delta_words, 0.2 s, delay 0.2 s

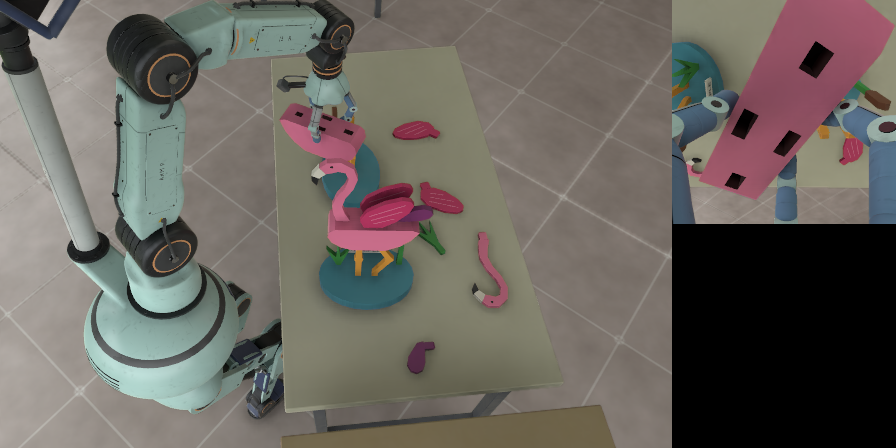R -32 890 848, -4 100 0, 41 2 91, 60, tips 0 -47 147, 27 19 146, -27 19 145. Base. Camera 1201, -1 84 54, 100 1 0

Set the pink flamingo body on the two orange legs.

R right 14 up 8 near 5 cw 10 close 15t500516497i497488497m503490498
